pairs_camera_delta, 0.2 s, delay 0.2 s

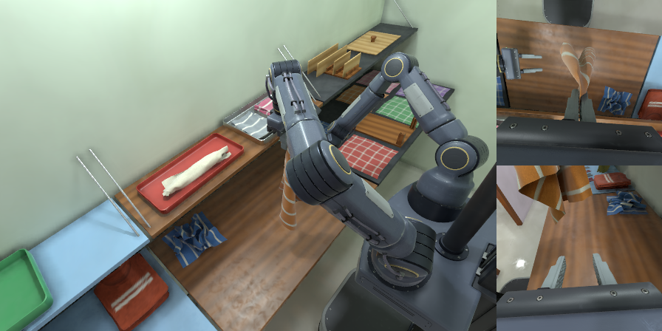R 253 45 1130, -53 85 -4, -72 -42 55, 44. L 115 -64 840, 10 72 68, -68 55 -48, 2. Base. Camera 1013, -10 -72 -69

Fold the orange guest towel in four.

L: position x=+0 y=+0 z=+0 rotation rx=+0.0 ry=+0.1 rz=+0.0 grip=-2 | base forward=+0 left=+0 turn_left=+0.0
